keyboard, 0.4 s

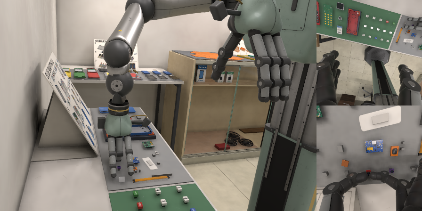R -92 405 719, 0 100 0, 30 0 -95, 2, tips 0 -12 129, 23 102 130, 0 8 131, -23 97 134. L 164 92 481, 0 100 0, -45 0 90, 126, tips 0 76 145, 23 -74 147, 0 -74 147, -23 -74 147. Base. Camera 1282, 3 30 95, 100 -9 0

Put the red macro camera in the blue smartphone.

R> r16 x2 thumb 0 1 1 index 0 -6 5 middle 0 -1 0 ring 0 -6 5
